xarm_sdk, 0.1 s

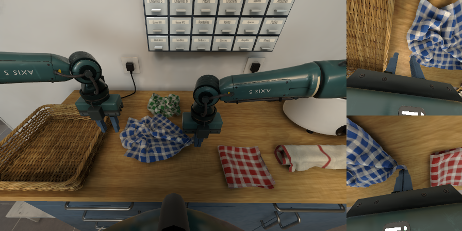R 423 -82 955, 1 0 -100, 0 -100 0, 0. L 446 209 1003, 0 0 -100, 1 -100 0, 32. Base. Head 0 42. Camera 113 0 1359, 74 0 -67, 0 -100 0
right.set_servo_cartesian([422.8, -82.2, 955.0, -180.0, -0.3, -0.2])
right.set_gripper_position(2)
left.set_servo_cartesian([446.4, 209.2, 1002.6, -179.9, -0.2, 0.3])
left.set_gripper_position(248)
base.move(0.0, 0.0, 0.0)
head.move(0.1, 42.0)

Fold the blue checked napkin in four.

right.set_servo_cartesian([422.7, -100.9, 955.0, -180.1, -0.3, -0.2])
right.set_gripper_position(0)
left.set_servo_cartesian([443.3, 202.1, 998.7, -179.9, -0.2, 0.3])
base.move(0.0, 0.1, 0.0)
